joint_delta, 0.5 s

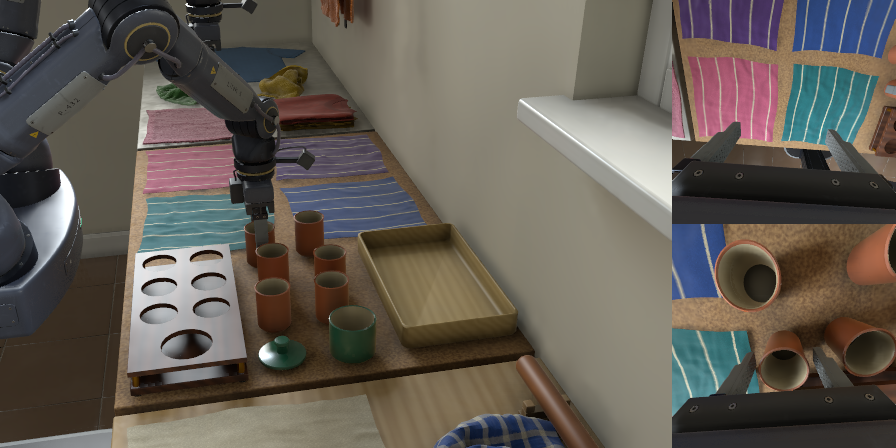R joints -12 55 13 91 -40 50 50, 487 -33 49, 0 0 -100, 0 -100 0, 73. L joints 1 14 -1 98 -21 68 6, 435 287 243, 0 0 -100, 0 -100 0, 110. Torso joints 524. Base. Camera 399 -1222 676, 17 88 -45, 98 -19 -1

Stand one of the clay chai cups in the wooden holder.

R499501500499501502500491 B500500500
